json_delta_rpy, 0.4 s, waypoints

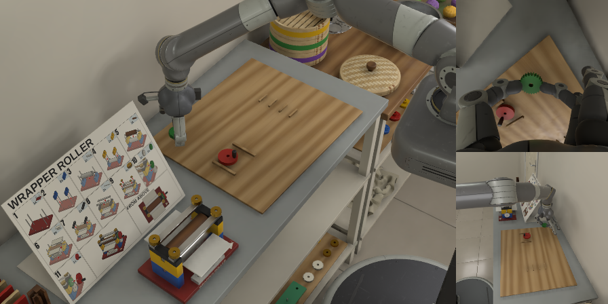R 753 124 63, 5 3 -100, 62 -79 1, 31, tips 0 -30 158, 30 102 173, 0 24 159, -30 103 173. Base. Camera -48 1265 1397, 34 -61 -71, -88 -47 -2

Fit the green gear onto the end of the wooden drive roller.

{"arm": {"position": {"x": -46.8, "y": 28.1, "z": 10.3}, "rotation": {"roll": 10.0, "pitch": -11.5, "yaw": 6.8}, "grip": 0.10, "thumb": {"thumb_x": 0.0, "thumb_y": 8.4, "thumb_z": -3.5}, "index": {"index_x": 0.0, "index_y": -7.9, "index_z": 2.6}, "middle": {"middle_x": 0.0, "middle_y": -11.2, "middle_z": -5.0}, "ring": {"ring_x": 0.0, "ring_y": -4.5, "ring_z": 2.7}}}
